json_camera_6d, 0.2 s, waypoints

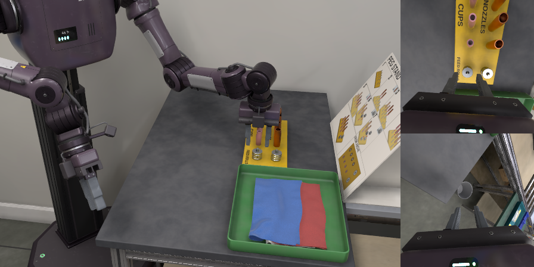R -231 158 1035, 33 94 7, 52 -12 -84, 31. L 166 22 1342, 2 82 58, 98 8 -16, 43. Base. Camera 1604, -1 -86 -51
{"right": {"position": [-0.231, 0.158, 1.035], "rotation": [0.787, -0.316, 0.530, 0.521, -0.120, -0.845], "gripper": 0.031}, "left": {"position": [0.166, 0.022, 1.342], "rotation": [0.175, -0.572, 0.801, 0.984, 0.083, -0.156], "gripper": 0.043}, "base": [0.000, 0.000, 0.000]}

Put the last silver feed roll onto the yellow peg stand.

{"right": {"position": [-0.231, 0.158, 1.035], "rotation": [0.787, -0.317, 0.530, 0.521, -0.121, -0.845], "gripper": 0.046}, "left": {"position": [0.161, 0.021, 1.340], "rotation": [0.182, -0.557, 0.810, 0.982, 0.070, -0.173], "gripper": 0.050}, "base": [0.000, 0.000, 0.000]}
